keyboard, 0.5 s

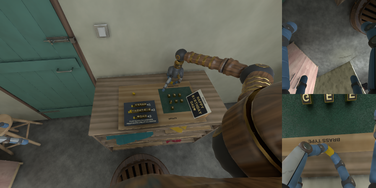R 279 790 681, 0 100 0, -73 0 68, 18, tips 0 -18 180, 133 0 167, 0 20 180, -134 0 167. L -624 546 91, 0 100 0, 96 0 28, 195, tips 0 110 179, 110 0 179, 0 -110 179, -110 0 179. Base. Head -16 55. Camera 847, 0 82 57, 100 0 0

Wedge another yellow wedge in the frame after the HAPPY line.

R> a73 r35 s50 e9 x15 index -2 0 1 ring 3 0 2
